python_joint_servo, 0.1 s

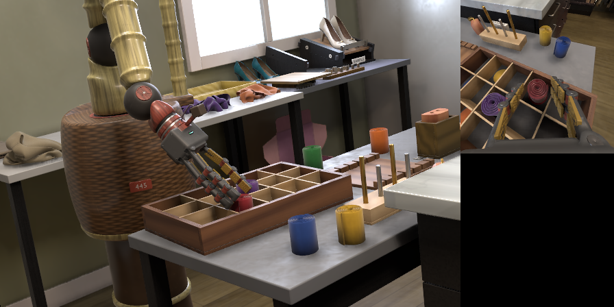R joints 0 5 75 67 88 32 53, 668 143 89, 45 52 -72, 75 -66 -1, 64. Torso joints 283. Camera 2051 -202 498, -95 24 -23, 27 95 -14
arm.servo_j([0.004, 0.086, 1.307, 1.169, 1.544, 0.551, 0.920])
arm.gripper.move(0.064)
torso.move(0.283)

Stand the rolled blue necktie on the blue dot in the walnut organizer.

arm.servo_j([0.002, 0.079, 1.272, 1.191, 1.515, 0.550, 0.956])
